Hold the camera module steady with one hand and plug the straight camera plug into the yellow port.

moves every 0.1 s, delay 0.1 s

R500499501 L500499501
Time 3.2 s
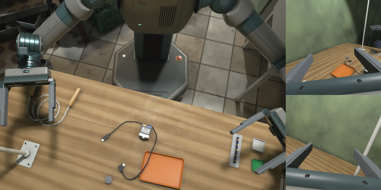C571 R413674287511507401401490488128e374738391 L581684267413507452451487586128e659726368

R500497501 L500497501
R500491501e500492499 L500491501e499492499
R500482501e500483500 L500482501e499483499
R500473502e500474499 L500472502e500474499
R500466502e498469496 L500466502e500470497
R500467502e499469496 L500467501e500470497
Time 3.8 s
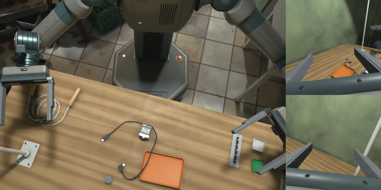C571 R414669287511507401401490488128e373733391 L581680267413507452451487586128e659721368

R500469501e499470497 L500469501e500471497
R500473501e501473499 L500472501e499473499
R500472501e501473499 L500471501e499473499
R500471501e501473499 L500471501e499473499
R500473501e501474500 L500473501e499473499
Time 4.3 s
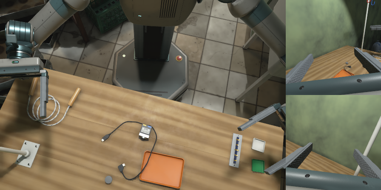C571 R414657287511507401401490489128e373721390 L581667267413507452451487586128e659709367

R500478501e503478504 L500478501e498477501
Re503487504 Le498485501
hold
R499497501
hold
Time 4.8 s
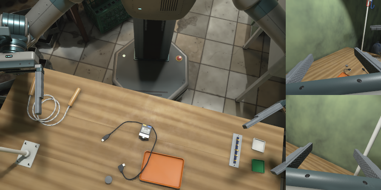C571 R414649287511507401401491488128e374713392 L581660267413507452451487586128e659701368

hold
hold
hold
R504502502502498501495 L488504504501500498496
R509506501504496502489 L476512506502499495488
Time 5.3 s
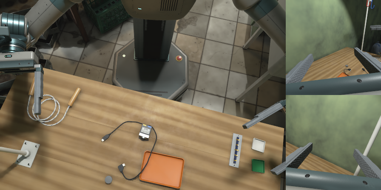C571 R413649287511507401401490488127e373712391 L581660267413507452451487586128e659701368

R514512501507493504500 L461522509503499493500
R518516500509490506494 L452530511504499491493
R521519500511488507500 L445535513505499489500
R522521500512487507495 L442537514506499488492
R523522501513487507500 L440538514506498488500e484504478
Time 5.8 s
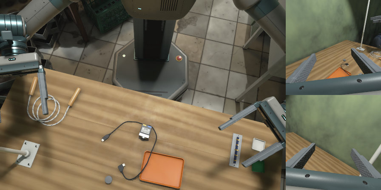C571 R420655286521519404404486476106e369707392 L563671270415520451448488585101e659700367

R523522501512486508494 L440539514506498488493
R523521501512486508500 L440538514506499488500
R523521501511485508495 L441538514506499488492
R523520502510485507500 L441538514506499488500
R523520502510484507494 L441538514505498488493
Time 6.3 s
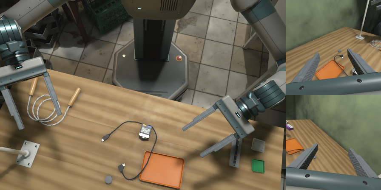C571 R429663286535536413412481457095e364697390 L541685275420536452445489583086e650703356

R522519502509484507500 L441538514505498488500
R522519502508484508495 L441538514506498489492
R522519503508483507500 L441538514506498488500
R522519503507483507494 L442538514506499488492
R522518503507482507500 L442537514506499488500
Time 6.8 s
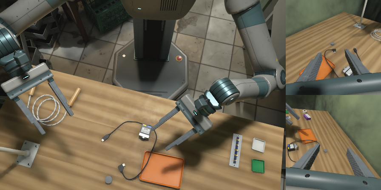C571 R438673287549552430428480434078e363692384 L514703280430554454441492580063e629711342

R521517503506482507496 L442537514506499488493
R520516503506483506500 L442537515506498488500
R518515503505485505500 L442537515506498488492
R515512502504488504500 L442537515506498488500
R512508502503491503500 L443537515505498488493
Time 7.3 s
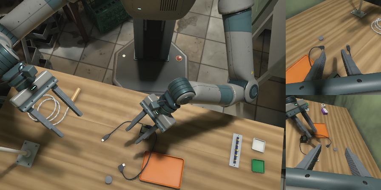C571 R446680287559562448447480417074e366691376 L489719285441569458438495579048e602716332

R508504502502494502500 L445536514505499489500
R505501502501497501497 L449533513505499489497
R502499501500499501497 L457528512504499491500
L466521510503499493500
R501499501 L480512506
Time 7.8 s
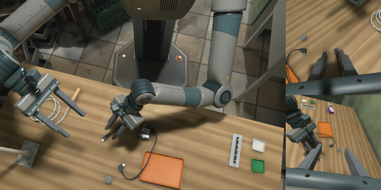C571 R448682287560565453453481414071e368691372 L468734290454580463437499577038e576717329

hold
hold
L500500501500500500500
hold
hold
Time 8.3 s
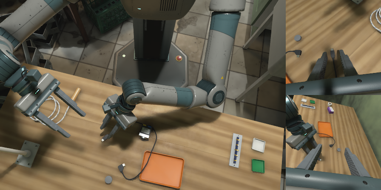C571 R448682287560565453453481414071e368691372 L464736291456582463436500577038e570717329

hold
L501498501
R502498502 L502498502
hold
L502498501
hold
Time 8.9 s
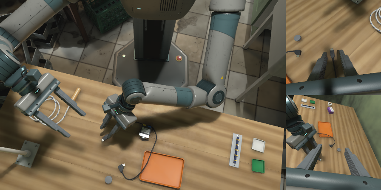C571 R448682288560565453453481414071e368691372 L464736291456582463436500577038e570717329

R501498501
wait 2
L500506498500500500496
L498514495500500500493
L496522493
L496525492500499500500
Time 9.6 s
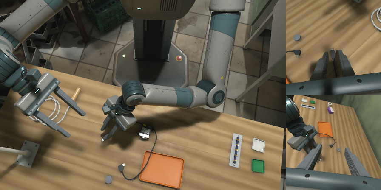C571 R448682288560565453453481414071e368691372 L464739290456582463436500577031e570717329

L496523493
L497519495
L498512498
hold
hold
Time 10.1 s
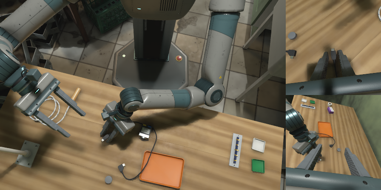C571 R448682288560565453453481414071e368691372 L462747288456582463436500577031e569720331

L501499501500500501469
hold
hold
hold
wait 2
R507503501500496500500 L502487502
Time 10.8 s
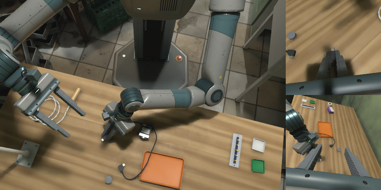C571 R448682288560565453453481414071e368691372 L462747288456582463436500577015e570720332

R513508501501491501500 L505476504
R520515501502486501500 L517468510500495500500
R525519502502481502500 L531470517500490500500
R528522502502479502500 L545479525500484500500e525496495
R530523503502477502500 L554489530500481499500e536489490
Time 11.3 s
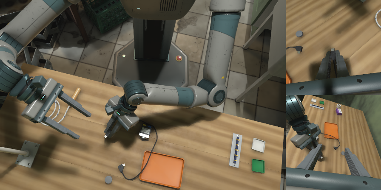C571 R455687288566566465468482407071e371693368 L468738291458582460431499572015e571719330

R530523502502476502500 L560496533500479499500e542480485
R529524502502476502500 L562499534501478499500e542475483
R528524502502476502500 L563500535501477499500e538471483
R528524503502477502500 L562501534501477499500e533470483
R528524503502477502500 L558506529501478499500e528472486
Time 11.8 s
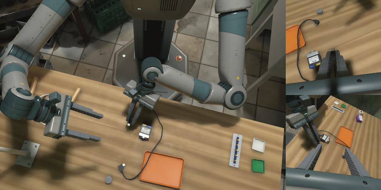C571 R466697288572569491502485401071e381697357 L492736304472581449413500549015e587712326

R528524503502477503500 L550513521501481499500e524476489
R528524502503476503500 L533519508501487499500e518479490
R527523502503476503500 L516521498e512480490
R527524502502476502500e533495469 L505515494e506485493
R526524502502477502500e529489471 L501508496500499500500e503491496
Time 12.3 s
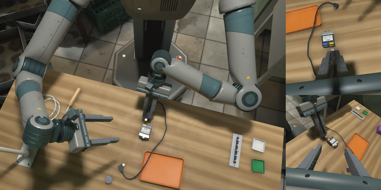C571 R477707289569571518535489407071e394699345 L506742309483582445405500530015e596703321

R526524502502477502500e528484471
R525524502502477503500e530481469
R525523501502477503500e532479469
R524523501502476503500e536480470
R524523501502477502500e540480470
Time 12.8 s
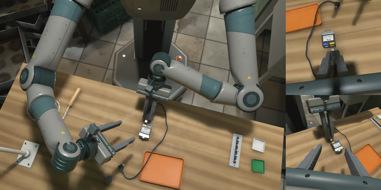C571 R488718289556571542564494424071e406693333 L506744309484582445404500529015e597701320

R524523501501477502500e544480470
R524523501501477502500e548479471
R523523500501477502500e552480473
R521522500501478503500e554479475
R519521500501479503500e556480478
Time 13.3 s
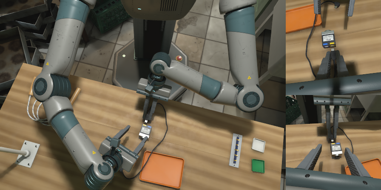C571 R497728289538571560586497449071e424685321 L506744309483582445404500529015e597701320

R516517500501482502500e551483483
R513513500501486502500e545487488
R508507500500492501500
hold
hold
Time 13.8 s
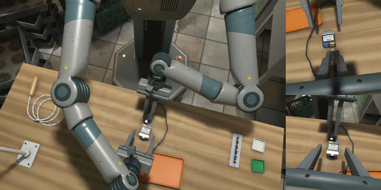C571 R503734289522570568595500469071e442679315 L507744308483582445404500529015e597701320

hold
hold
R501506504500500500496e503500500
R502514508500499500492e501501501
R503521511e500501501
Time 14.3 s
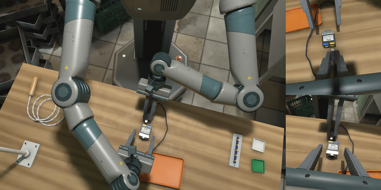C571 R503735289522570568595500469068e443678315 L507744309483582445404500529015e597701320

R503524512e499503502
R503522510e501504502
R503518508
R502511505
R501505503
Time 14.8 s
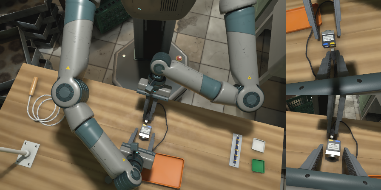C571 R505744293521570568595500470063e442680315 L507744308483582445404500529015e597701320

hold
R500500502499500500460
R500499502499500500460
R500499502500500500460
R500499501500501500490
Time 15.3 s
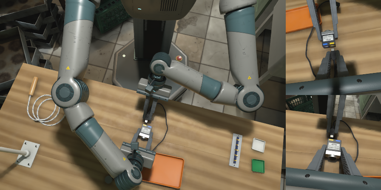C571 R505745293521571567595500470044e442680316 L507744309483582445404500529015e597701320

R500499501500501500490
R500499501500500500490
hold
hold
hold
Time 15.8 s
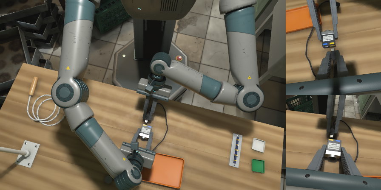C571 R505745293522571568595500470044e442680316 L507744309483582445404500529015e597701320

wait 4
R499499502
hold
hold
hold
L499499499500499500500e501496497
L499500496501499501500e502490495
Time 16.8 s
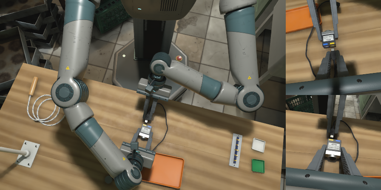C571 R505745293521571568595500470044e441680316 L507744309483582445404500529015e597701320

L498500495e501487493
L498499495e501485492
L499499496e500485493
L499499497e499485493
L499499496e500484493
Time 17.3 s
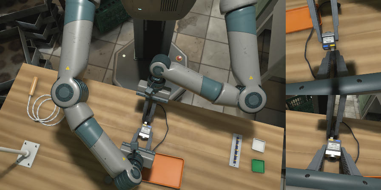C571 R504745293521570568595500470044e441680316 L506744307483582445404499528015e597696317

R500499503 L498499496499500500500e499486493
R501499504 L498499494e499489495
R501499506501501500500 L498499492
R502499507 L497499491498499500500
R503499509 L497499489
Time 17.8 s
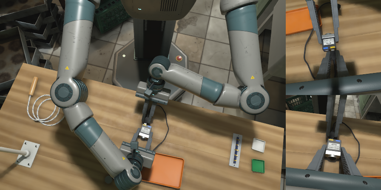C571 R504745293522571567595500469044e441680316 L505744305483582446404499529015e596691315

L497499490497499501500
R503500508 L498499492
R502500505 L500499495498500501500
R501499503 L501499498499499500500
R501499501501499500500 L501499500
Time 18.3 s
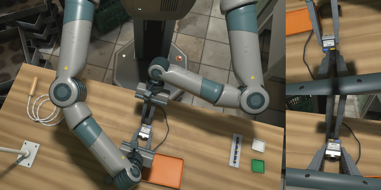C571 R504745293522571567595500469044e440680316 L505744304483582446404499529015e596691315

R500499499 L502499502500499500500
hold
L501499503
R498499500499500500500
hold
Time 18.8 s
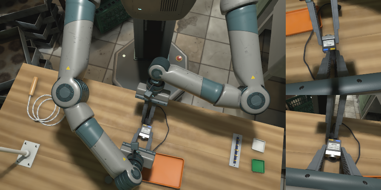C571 R505745293521570568595500470044e442680316 L505744304483582445404499528015e597691315

hold
hold
R499499500 L501499502
R499499501500500500522 L501499501500500500521
hold
R500499501
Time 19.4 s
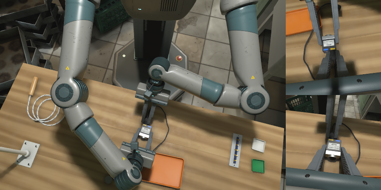C571 R505745293522571567595500470044e441680316 L505744304483582445404499528015e597691315

hold
R500497501 L500497501
R499490498 L501489503
R498479494500500500505 L501478506499500500504e497485493
R496466490 L502464510e493466486
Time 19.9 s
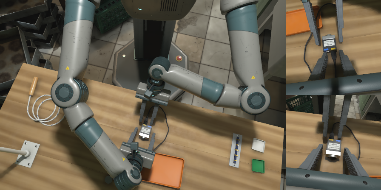C571 R504745293522570568595500470066e441680316 L505743304483582446404499528036e597691315

R495456487500500500505 L503454513500500500508e490448481
R495451486e506465491 L504449514e489434480
R495451486e508463491 L504450514500500499503e490436482
R496458488e509468493 L504457512e491442487
R497468491e509476495 L503467510e493451492
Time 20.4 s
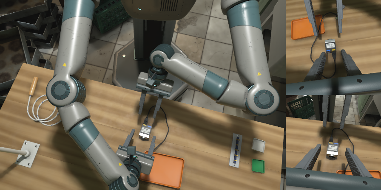C571 R503730288522570568595500469076e442669313 L506728308483582445404499528049e593671308

R498480495 L502479507e496466495
R499490499500500500503 Le499482498
hold
hold
hold
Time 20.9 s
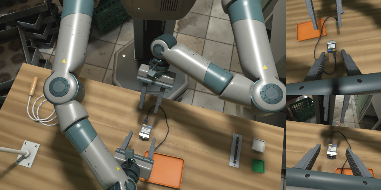C571 R502720285522570568595500469079e443662312 L507717311483582445404500528049e591658305

hold
hold
hold
R500499501
L499499501
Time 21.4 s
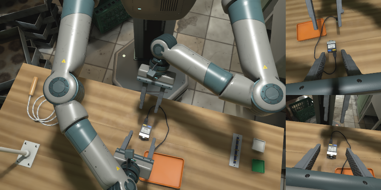C571 R502720285522570568595500469079e443662312 L507717311484582445404500528049e591658305

hold
hold
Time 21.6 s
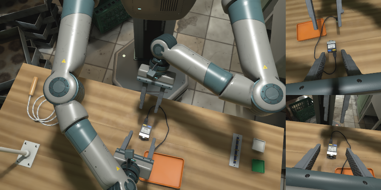C571 R502720285522570568595500469079e443662312 L507717311483582445404500528049e590658305

hold
hold
hold
hold
hold
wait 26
done
